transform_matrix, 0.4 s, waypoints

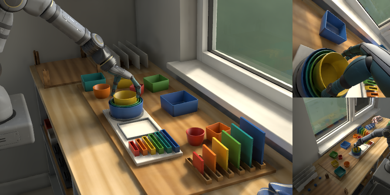R 520 -30 105, -2 -4 -100, 87 -49 0, 81, tips 13 -9 104, 18 84 105, 3 84 105. Base. Camera 123 -1283 651, 33 86 -39, 93 -37 -4
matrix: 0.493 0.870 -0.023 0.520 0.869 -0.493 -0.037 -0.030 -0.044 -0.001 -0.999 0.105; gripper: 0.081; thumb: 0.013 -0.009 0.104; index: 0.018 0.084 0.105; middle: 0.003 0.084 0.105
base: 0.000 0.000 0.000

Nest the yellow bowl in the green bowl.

matrix: 0.493 0.870 -0.021 0.520 0.869 -0.493 -0.037 -0.029 -0.042 0.000 -0.999 0.095; gripper: 0.066; thumb: 0.013 0.005 0.107; index: 0.018 0.076 0.106; middle: 0.003 0.079 0.106
